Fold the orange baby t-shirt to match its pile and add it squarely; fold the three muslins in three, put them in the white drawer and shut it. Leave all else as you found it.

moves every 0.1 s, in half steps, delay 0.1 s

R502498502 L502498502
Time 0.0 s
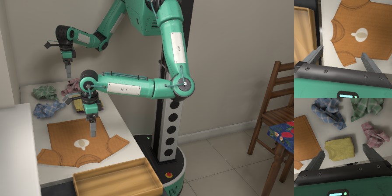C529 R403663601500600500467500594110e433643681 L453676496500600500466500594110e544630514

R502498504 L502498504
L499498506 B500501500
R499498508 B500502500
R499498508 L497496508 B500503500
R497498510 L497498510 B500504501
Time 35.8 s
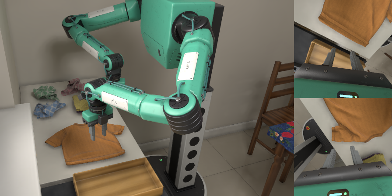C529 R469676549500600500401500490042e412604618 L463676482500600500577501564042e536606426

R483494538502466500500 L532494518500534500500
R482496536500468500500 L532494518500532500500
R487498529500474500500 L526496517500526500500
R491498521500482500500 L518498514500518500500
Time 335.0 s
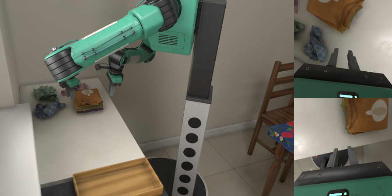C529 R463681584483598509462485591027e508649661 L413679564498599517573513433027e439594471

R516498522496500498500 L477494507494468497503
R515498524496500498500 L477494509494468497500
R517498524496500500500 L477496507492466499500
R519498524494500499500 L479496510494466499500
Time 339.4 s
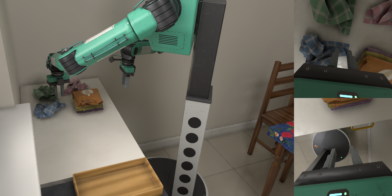C529 R480683611492600496461500592040e530644692 L388700599499600499582502558023e434613523

L502534504502494498500
L502518500
hold
hold
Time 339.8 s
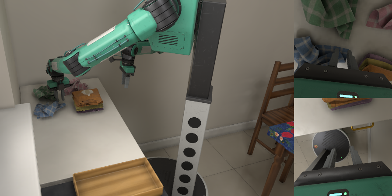C529 R480683611491600496461500592040e530644692 L388707601500600500580500560023e437616529

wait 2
L502506500500502500500
L502512502500504500500
L502516502500506500500
L502514502
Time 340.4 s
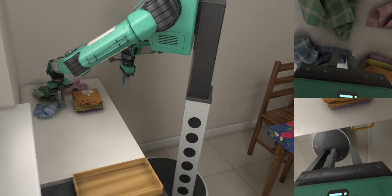C529 R480683611492600496461500592040e530644692 L388708601500600500581500559023e437617530

L504510500500502500500
hold
hold
hold
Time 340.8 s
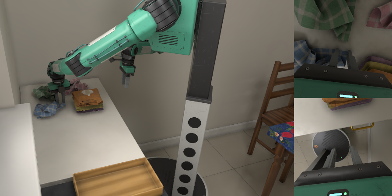C529 R480683611491600496461500592040e530644692 L388711601500600500582500557023e438618532

hold
hold
L500496498
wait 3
L502500498
L502502498
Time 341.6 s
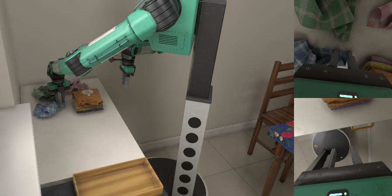C529 R480683611492600496461500592040e530644692 L388710601500600500582500557023e438617531

L502504498
hold
L502502500
L502504500
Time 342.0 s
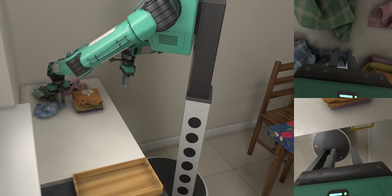C529 R480683611492600496461500592040e530644692 L388711601500600500582500557023e438618532

L502504498
L502504498
L502504498502500500491
hold
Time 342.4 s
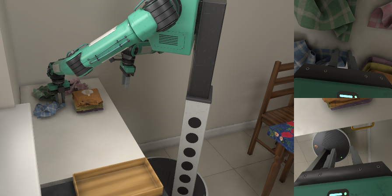C529 R480683611491600496461500592040e530644692 L388711601500600499582500558021e438618532

hold
hold
L504502498500500498494
hold
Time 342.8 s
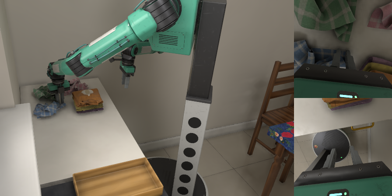C529 R480683611491600496461500592040e530644692 L388711601500600500582500558007e438618532

hold
hold
L504504498502500500493
hold
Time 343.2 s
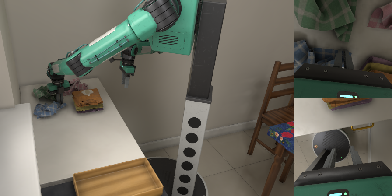C529 R480683611491600496461500592040e530644692 L388711601500600500582500558000e438618532

L504502498
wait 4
L502504498
hold
hold
L504490498500508500510
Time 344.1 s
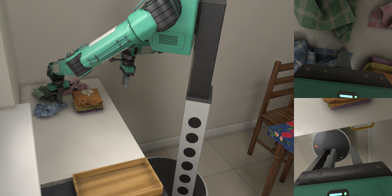C529 R480683611491600496461500592040e530644692 L388711601500600500582500558000e438618532

L506482499500518500520
L508476499500528500500
L510474497500536500500
L513478493500540500500
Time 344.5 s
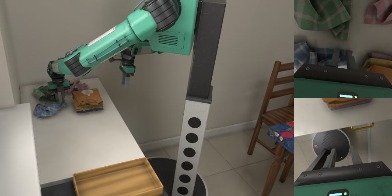C529 R479683611492600496461500592040e530644692 L389709601500600500588500548020e437617530

L513486491500540500503
L517492490500540500500
L518494486500538500500
L518494484500538500500
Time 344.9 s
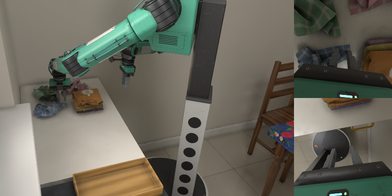C529 R480683611491600496461500592040e530644692 L391706600500600500598500520023e436615525

L518494486500538500503e494490481
L518496486500538500500e494490483
L518496488500540500500e496492483
L513496489502540498500e495494487
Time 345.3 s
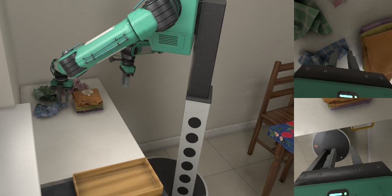C529 R480683611491600496461500592040e530644692 L395705597500600499600500492026e435614520

L509500491502538498500
L509510495500528500500
L506522497500518500500
L504528498500510500500
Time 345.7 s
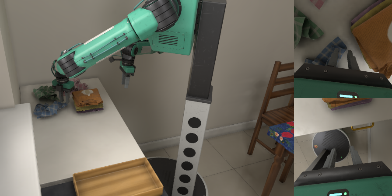C529 R480683611492600496461500592040e530644692 L397706595500600500594500467026e434613518

L504528500
L502516500
hold
hold
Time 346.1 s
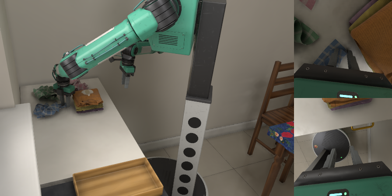C529 R480683611492600496461500592040e530644692 L397711595500600500593500462026e436616520

hold
L502500498
L502502498
L502502498
L502504498
hold
L502502498500500500503
L502502498500500500495
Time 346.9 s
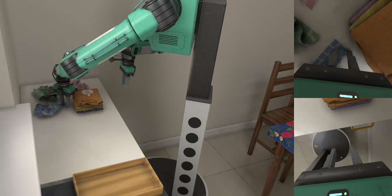C529 R480683611491600496461500592040e530644692 L397711595500600500593500462026e436616520

hold
hold
hold
L504502498500500498490
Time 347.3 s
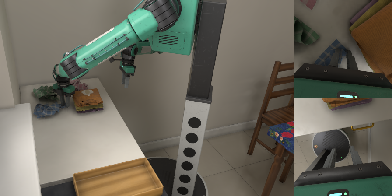C529 R480683611492600496461500592040e530644692 L397711595499600500593501462021e436616520

L502502498500500498490
L504502498500500500503
hold
L502502498500500500493
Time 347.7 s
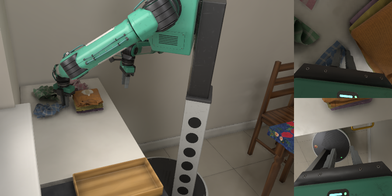C529 R480683611491600496461500592040e530644692 L397711595499600500593501462014e436616520

hold
hold
L504504498500500498503
L504502498500500498495
hold
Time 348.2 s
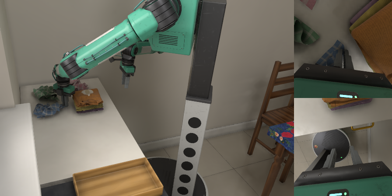C529 R480683611491600496461500592040e530644692 L397711595500600500593500462005e436616520

hold
hold
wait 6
L497486492500498502500
L494470485498496504500
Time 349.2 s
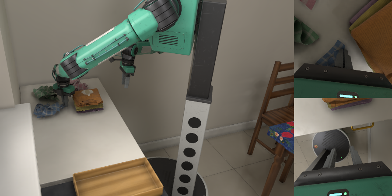C529 R480683611491600496461500592040e530644692 L397711595500600500593500462002e436616520

L487450476498494504500
L485434472498492504500
L486426468497490506500
L492426469499490506500
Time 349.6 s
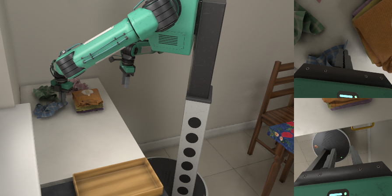C529 R480683611492600496461500592040e530644692 L394702591497600499594502466002e433611514

L496426469499490506500
L499426470501492506500e487462454
L501426470501492508500
L502426468501492508500
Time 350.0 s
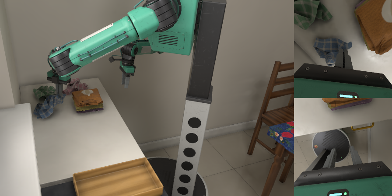C529 R480683611492600496461500592040e530644692 L393687584493600498596507473002e431604503

L504426468501490508500
L505426470501490508500
L505426470501492508500
L505424470503492508500
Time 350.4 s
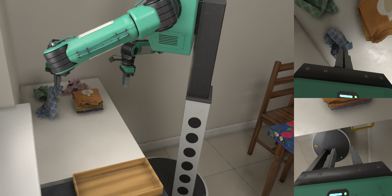C529 R480683611492600496461500592040e530644692 L393671578486599499597513479002e430597492

L507424473503492508500
L509426477501494508500
L512426479501496508500e499462472
L514424482501498508500
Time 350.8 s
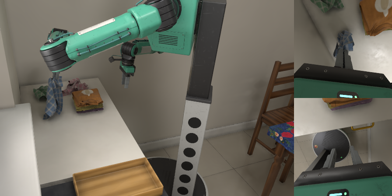C529 R480683611492600496461500592040e530644692 L394656572480598500597519484002e431591483

L520424484501500508500
L524424485501500508500
L526424487501498508500
L527428489501498508500
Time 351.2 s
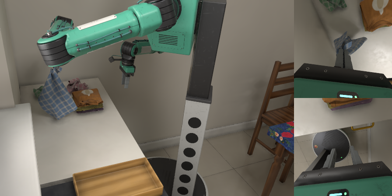C529 R480683611492600496461500592040e530644692 L398640568474597501596526485002e431583477

L523438495501500506500
L519456496500500504500
L510476497
hold
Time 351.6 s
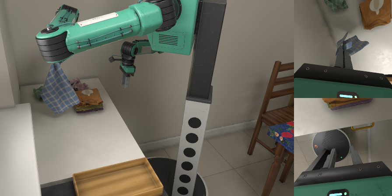C529 R480683611492600496461500592040e530644692 L402627567470595501594530486002e432578474

L502498500
hold
hold
R502498500
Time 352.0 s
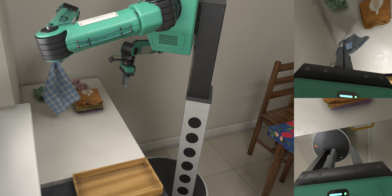C529 R479683611492600496461500592040e530644692 L403626566470595501594530486002e432578474

L504498502
hold
hold
hold
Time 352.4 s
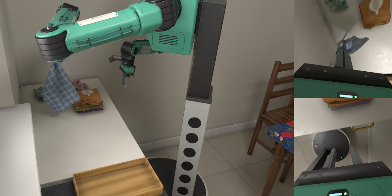C529 R480683611492600496461500592040e530644692 L403626567470595501594530486002e432578474

hold
hold
hold
hold
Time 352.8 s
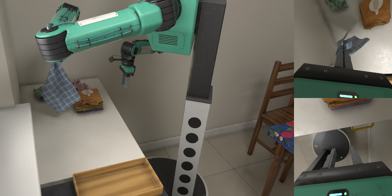C529 R479683611492600496461500592040e530644692 L403626567470595501594530486002e432578474

hold
hold
hold
hold
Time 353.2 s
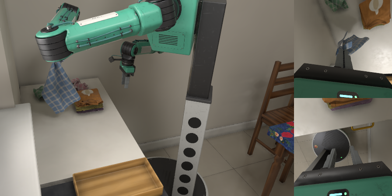C529 R479683611492600496461500592040e530644692 L403626567470595501594530486002e432578474

hold
hold
hold
hold
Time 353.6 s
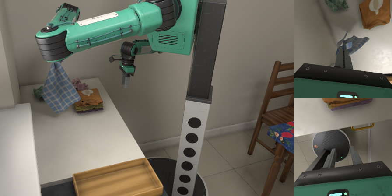C529 R479683611492600496461500592040e530644692 L403626567470595501594530486002e432578474

hold
hold
B500500504
B499501514
B499502529
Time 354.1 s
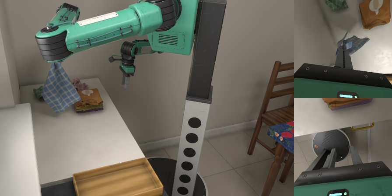C529 R479683611492600496460500592040e529644692 L403626566470595501594530487002e432578474

B498502545
B498503557
B497504566
B497504571
